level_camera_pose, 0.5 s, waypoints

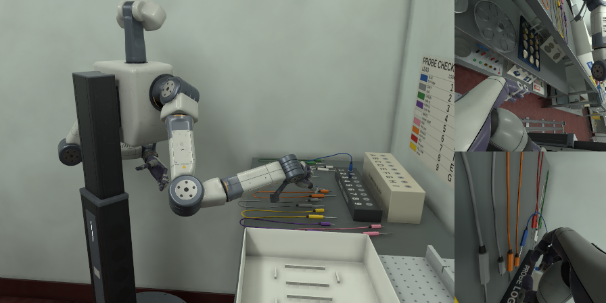R 299 537 1247, 78 57 26, -32 -1 95, 11, tips 18 28 107, 18 66 108, 7 43 74, -10 40 66, -21 39 59. L -299 576 1449, -24 4 -97, -87 -46 20, 96, tips 15 12 123, 21 -106 124, 4 -106 125, -13 -107 122, -28 -104 102. Base. Camera 591, 0 31 95, 100 -1 0
R575634562578557526468499595011t500500500i500500500m500500500r500500500l500500500 L425644612476504403413454520096t500500500i500500500m500500500r500500500l500500500 B500500500

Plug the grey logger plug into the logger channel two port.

R579643562579557520475500597011t501500500i500501500
